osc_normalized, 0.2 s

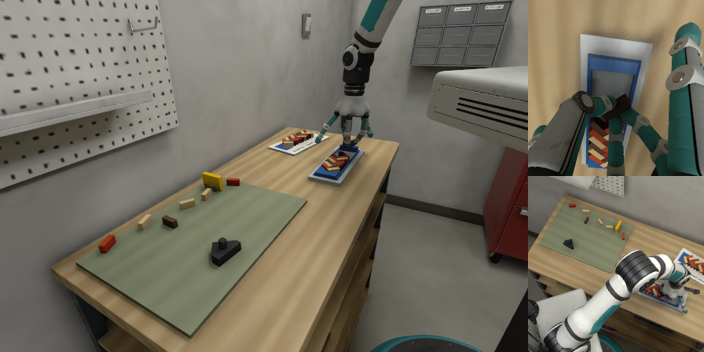R 547 148 888, 0 0 -100, -100 -2 0, 10, tips 0 -13 147, 97 -32 142, 8 11 147, -8 11 147, -94 -31 143. Base. Camera -266 585 1207, 88 -16 -45, -20 -98 -3

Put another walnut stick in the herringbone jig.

[0.002, -0.014, -0.021, 0.001, 0.005, 0.021, 1.00, 0.000, 0.000, 0.000, 0.000, 0.000, 0.000, 0.000, 0.000, 0.000, 0.000, 0.000, 0.000, 0.000, 0.000, 0.000, 0.000, 0.000, 0.000]
